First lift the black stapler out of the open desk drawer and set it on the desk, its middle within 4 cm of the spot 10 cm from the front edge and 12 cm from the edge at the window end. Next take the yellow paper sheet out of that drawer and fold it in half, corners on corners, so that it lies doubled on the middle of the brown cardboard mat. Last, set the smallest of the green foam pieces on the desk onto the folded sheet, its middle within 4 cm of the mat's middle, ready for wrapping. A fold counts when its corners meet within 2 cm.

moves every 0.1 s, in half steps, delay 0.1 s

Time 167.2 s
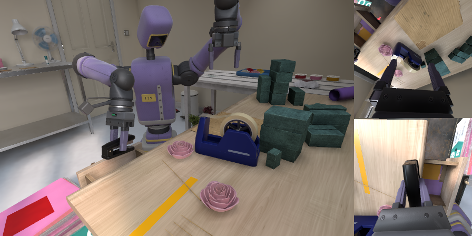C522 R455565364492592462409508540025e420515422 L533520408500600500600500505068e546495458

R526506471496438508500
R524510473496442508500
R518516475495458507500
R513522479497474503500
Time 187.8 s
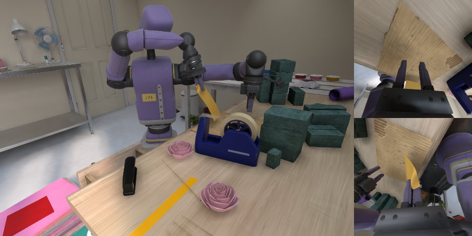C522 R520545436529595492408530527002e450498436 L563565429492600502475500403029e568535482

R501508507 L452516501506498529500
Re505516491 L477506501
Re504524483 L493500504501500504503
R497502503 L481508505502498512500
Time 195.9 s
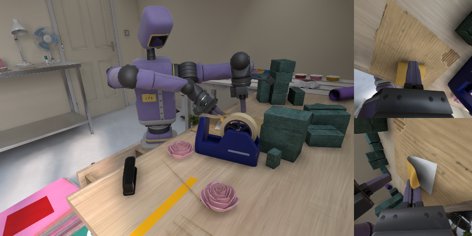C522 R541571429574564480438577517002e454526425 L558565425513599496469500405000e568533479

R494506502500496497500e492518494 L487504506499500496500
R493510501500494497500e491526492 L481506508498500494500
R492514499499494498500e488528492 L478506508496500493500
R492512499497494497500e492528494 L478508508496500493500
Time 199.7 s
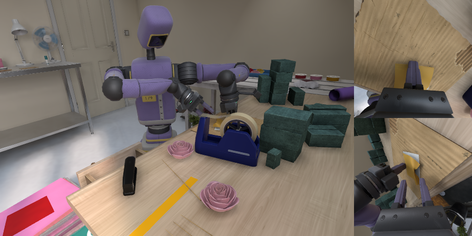C522 R525568433575563481439577516030e438533419 L552579427523597493469500405000e568535480

R488494505
hold
hold
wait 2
R506504501499502498497
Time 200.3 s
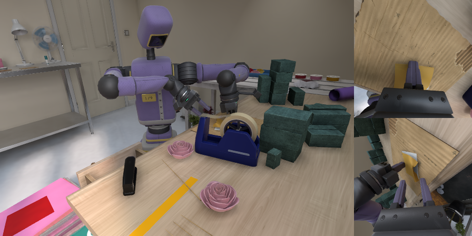C522 R523567433574564481438577516030e438532419 L552579427523597493469500405000e568535480

R513512500499504498494
R521518501497504497500
R526522500497506497496e526544507
R527524498499506496500
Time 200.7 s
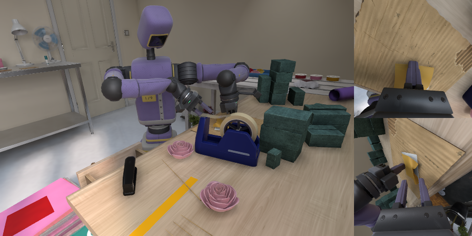C522 R528570433575563478439578517021e442538420 L552579427523597493469500405000e568535480

R527520498499504496495
R522514498499504498500
R516508497500502500497 L498500501499500498517
R512504498 L498494501
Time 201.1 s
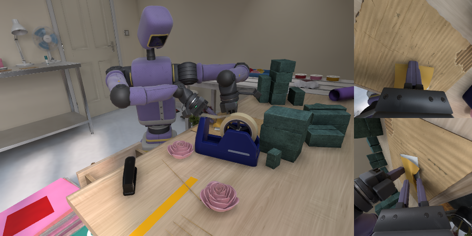C522 R533574432575562476441579519015e446542422 L552579427523597493469500405000e568535480

R507502499 L498486501500500500535
R501500502499500498500 L497484500501500502500
R498498501 L497488500501500502527
L497492500500500503500
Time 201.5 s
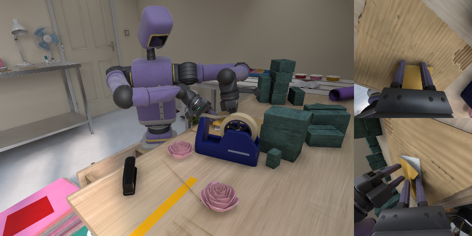C522 R535575431575562476441579519012e448543422 L552577427522597493469500405035e568535479

L496494498501500504509
hold
hold
L498502501500500500500
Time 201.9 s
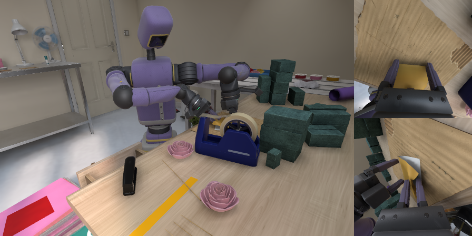C522 R535575431575561476442579519012e448543422 L551576426520598493469500405058e568535479

L498508501
L497514503
L497514503
hold
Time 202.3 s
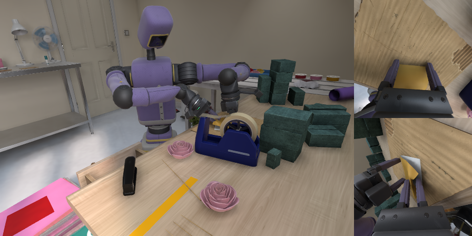C522 R535575431575561476442579519012e448543422 L551578426520598494469500405058e568535479

L500500503500500500491
L500496503501500502500
L498488504501500504490
L494482508502500509490
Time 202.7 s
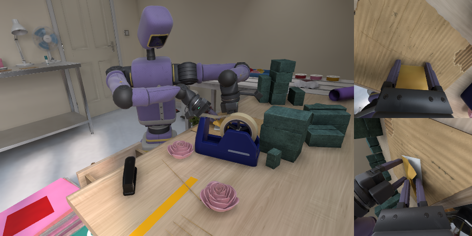C522 R535575431575561476442579519012e448543422 L551579426519598494469500405049e568535479

L490478513504500515490
L485480520506500523490
L479484525507500528470
L476486527507500528500
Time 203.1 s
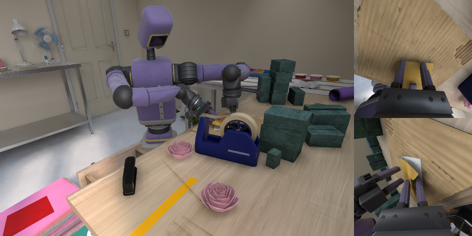C522 R535575431575561476442579519012e448543422 L550575429508600497469499405029e568535481

L474490529506500526491
L474498529505500519500
L476504525505500512495
L480512519502500509500
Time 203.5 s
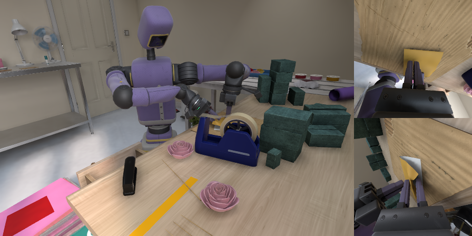C522 R535575431575561476442579519012e447543422 L545573435489599501469498405002e568538486

L485516513
L494518508501500502500
L498520504
L498514501
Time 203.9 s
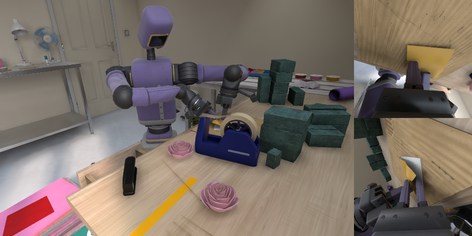C522 R535575431575561476442579519012e447543422 L542577437485599502469498405000e568539488

L498508501
hold
hold
hold
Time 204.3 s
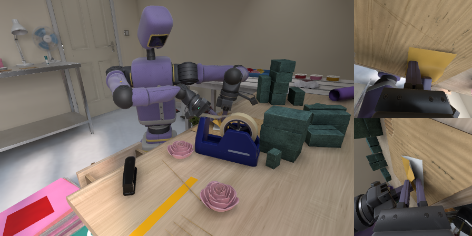C522 R535575431575561476442579519012e448543422 L542579437485599503469498405000e568539488

L497494503500500503500
L497486503501500504500
L495474504505500509500
R497498503 L494466505507500515500
L486470509509500521500
